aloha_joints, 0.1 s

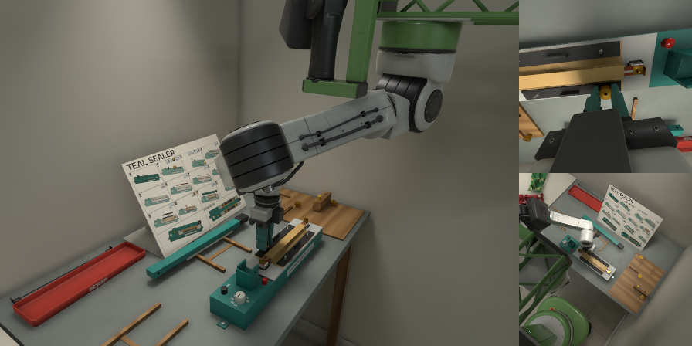R joints -72 84 120 123 -67 -69 118, 614 67 87, 0 0 -100, -8 100 0, 22. Torso joints 482. Base. Camera 208 762 617, 49 -79 -37, -84 -54 3
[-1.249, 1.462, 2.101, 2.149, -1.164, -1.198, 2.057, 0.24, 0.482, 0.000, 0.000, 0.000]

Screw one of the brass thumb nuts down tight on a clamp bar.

[-1.242, 1.471, 2.105, 2.152, -1.164, -1.194, 2.519, 0.15, 0.481, 0.000, 0.000, 0.000]
